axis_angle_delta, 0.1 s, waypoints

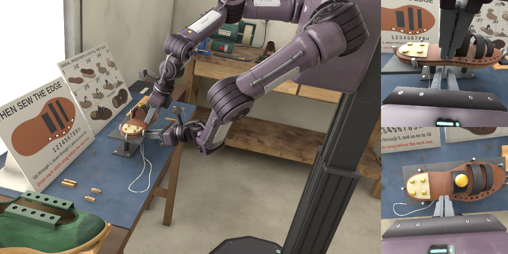R 569 53 135, 30 0 -95, 0 -100 0, 1. L 568 53 74, 93 -13 -34, -13 -99 0, 12. Base. Camera 269 1064 646, 13 -89 -44, -97 -21 14

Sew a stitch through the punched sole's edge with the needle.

right position: 0.0 0.0 1.9; rotation: 0.23 0.95 0.21 0.7; gripper: 0.0
left position: -2.0 0.4 0.7; rotation: 0.00 0.93 0.36 0.7
base: 0.0 0.0 0.0
